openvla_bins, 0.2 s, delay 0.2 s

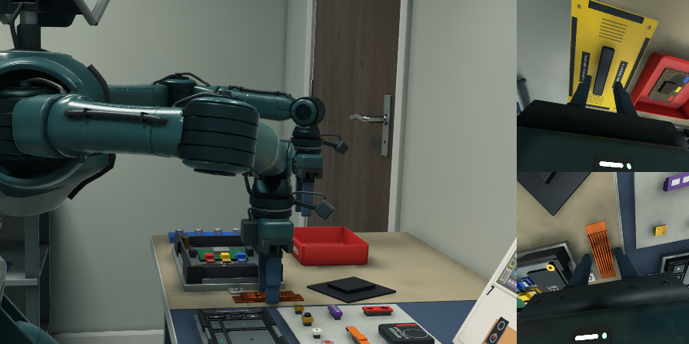R 16 187 1216, -3 99 14, 20 14 -97, 44. L 96 78 1653, -4 99 14, 19 15 -97, 41. Base. Camera 371, 3 -99 -14

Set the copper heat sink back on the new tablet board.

128 128 128 128 128 128 46 128 128 128 128 128 128 95 128 128 128
